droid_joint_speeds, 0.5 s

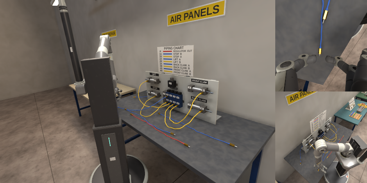R joints 6 53 -2 130 -28 -4 -117, 411 -55 80, 0 0 -100, -76 65 0, 24, tips 0 -25 158, 30 125 157, 0 23 160, -30 124 157. Torso joints 985. Base. Camera -1201 -196 701, 95 -7 -31, -10 -99 -10

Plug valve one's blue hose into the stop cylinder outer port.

[0.00, 0.31, -0.03, -0.17, 0.24, -0.17, -0.10, 0.84, 0.000, 0.000, 0.000, 0.000, 0.000, 0.000, 0.000, 0.000, 0.000, 0.000, 0.000, 0.000, 0.000, 0.000, 0.000, 0.000]
